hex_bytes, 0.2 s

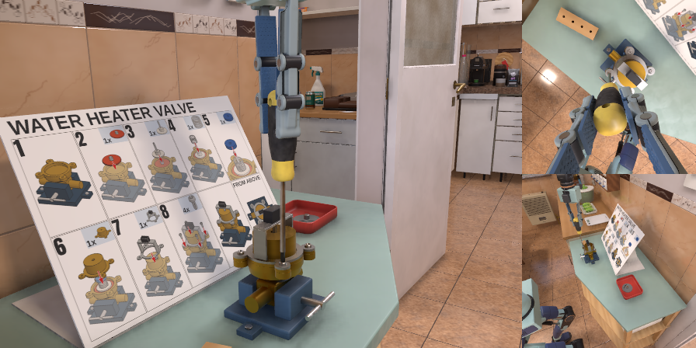R 18 53 498, 0 100 0, -39 0 92, 31. Base. Camera 1157, -1 23 97, 100 3 0

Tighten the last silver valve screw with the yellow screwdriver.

7FA80A8018027FCD30D70800800800
